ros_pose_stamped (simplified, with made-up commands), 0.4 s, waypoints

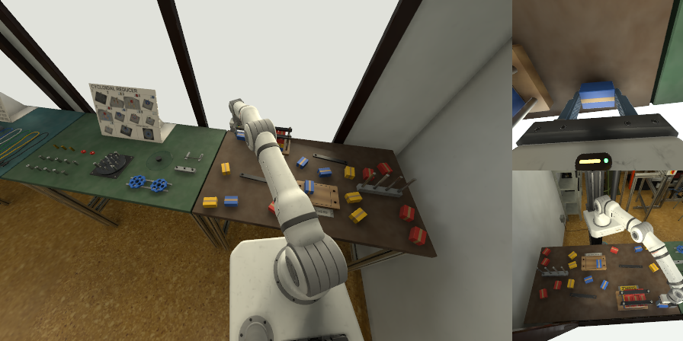R 828 159 26, 15 -6 -99, 32 95 0, 60. Base. Camera -2 143 741, 61 -5 -79, -9 -100 0
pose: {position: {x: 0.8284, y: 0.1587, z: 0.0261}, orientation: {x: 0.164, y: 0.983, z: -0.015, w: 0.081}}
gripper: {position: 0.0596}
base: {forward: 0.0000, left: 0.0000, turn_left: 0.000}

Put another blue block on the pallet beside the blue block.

pose: {position: {x: 0.8286, y: 0.1586, z: 0.0663}, orientation: {x: 0.164, y: 0.983, z: -0.015, w: 0.082}}
gripper: {position: 0.0513}
base: {forward: 0.0000, left: 0.0000, turn_left: 0.001}
